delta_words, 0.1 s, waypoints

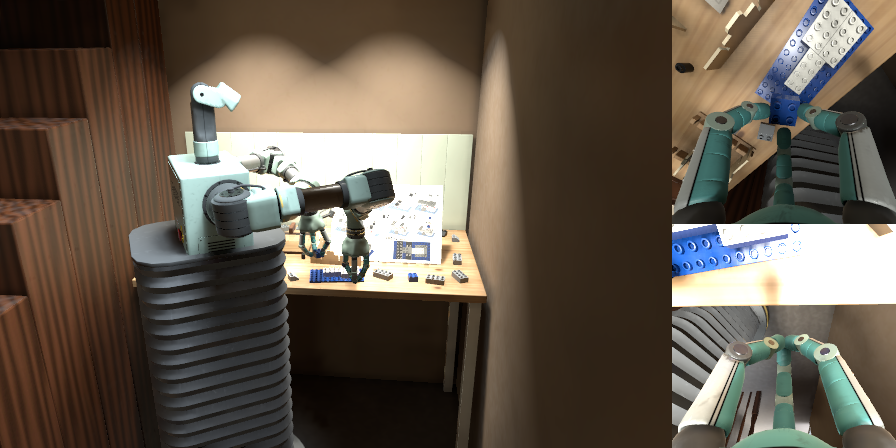R 56 751 1536, 0 100 0, 79 0 -61, 0, tips 0 -7 146, 5 5 147, -8 5 147. L -80 711 1666, 10 99 7, 92 -7 -39, 30, tips 0 25 146, 22 -13 146, -16 -9 144. Base. Camera 810, 0 34 94, 100 1 0

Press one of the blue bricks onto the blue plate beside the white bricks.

R left 1t500503499i496497498m505499498 L left 1 tipaway 0 close 15t500496499i497506498m500500500 B500500500
